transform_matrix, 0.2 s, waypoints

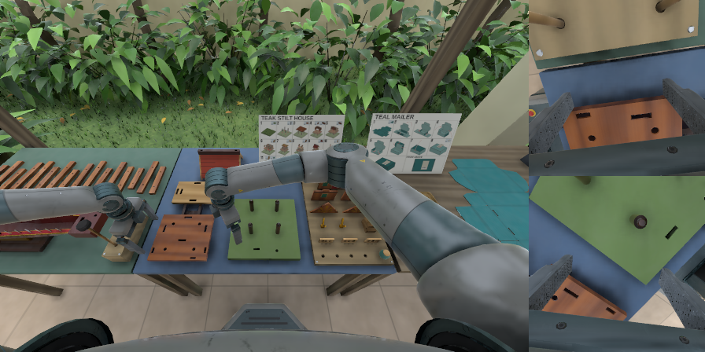R 451 127 876, 0 0 -100, -87 -49 0, 124. L 444 462 819, 0 0 -100, 100 0 0, 128. Base. Head 0 50. Camera 133 3 1550, 64 0 -77, 0 -100 0
right matrix: 0.493 -0.870 -0.004 0.451 -0.870 -0.493 -0.001 0.127 -0.001 0.004 -1.000 0.876; gripper: 0.124
left matrix: 0.000 1.000 0.003 0.444 1.000 0.000 0.001 0.462 0.001 0.003 -1.000 0.819; gripper: 0.128
base: 0.000 0.000 0.000
head: 0.000 0.872

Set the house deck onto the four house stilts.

right matrix: 0.162 -0.987 0.006 0.447 -0.987 -0.162 0.001 0.180 0.000 -0.006 -1.000 0.851; gripper: 0.128
left matrix: 0.013 1.000 0.004 0.445 1.000 -0.013 -0.004 0.462 -0.004 0.004 -1.000 0.819
base: 0.000 -0.001 0.000
